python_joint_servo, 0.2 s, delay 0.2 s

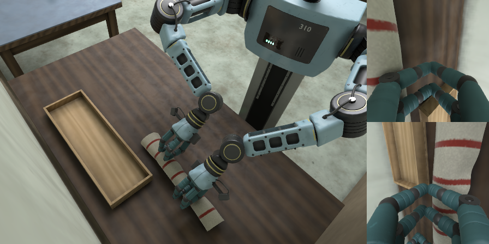R joints 95 28 -117 100 -139 74 110, 594 -147 72, 68 -26 -68, -64 24 -73, 0, tips 19 -6 131, 19 6 129, -19 2 127, -19 -9 133. L joints 88 7 -114 62 -124 34 62, 688 -21 57, 68 -26 -69, 64 -24 72, 0, tips 19 7 131, 19 -1 128, -19 0 127, -19 7 133. Torso joints 656. Base. Camera 927 102 818, -51 -30 -81, -56 83 5
right.servo_j([1.651, 0.484, -2.039, 1.739, -2.433, 1.299, 1.916])
right.gripper.move(0.000)
right.move_thumb(0.019, -0.006, 0.131)
right.move_index(0.019, 0.006, 0.129)
right.move_middle(-0.019, 0.002, 0.127)
right.move_ring(-0.019, -0.009, 0.133)
left.servo_j([1.528, 0.129, -1.984, 1.078, -2.167, 0.596, 1.079])
left.gripper.move(0.000)
left.move_thumb(0.019, 0.007, 0.131)
left.move_index(0.019, -0.001, 0.128)
left.move_middle(-0.019, 0.000, 0.127)
left.move_ring(-0.019, 0.007, 0.133)
torso.move(0.656)
base.move(0.000, 0.000, 0.000)

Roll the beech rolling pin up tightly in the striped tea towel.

right.servo_j([1.667, 0.477, -2.007, 1.725, -2.361, 1.300, 1.868])
right.move_thumb(0.019, -0.005, 0.130)
right.move_index(0.019, 0.005, 0.129)
right.move_middle(-0.019, 0.003, 0.128)
right.move_ring(-0.019, -0.003, 0.130)
left.servo_j([1.550, 0.146, -1.974, 1.114, -2.175, 0.614, 1.097])
left.move_thumb(0.019, -0.022, 0.112)
left.move_index(0.019, 0.030, 0.101)
left.move_middle(-0.019, 0.030, 0.103)
left.move_ring(-0.019, -0.035, 0.097)
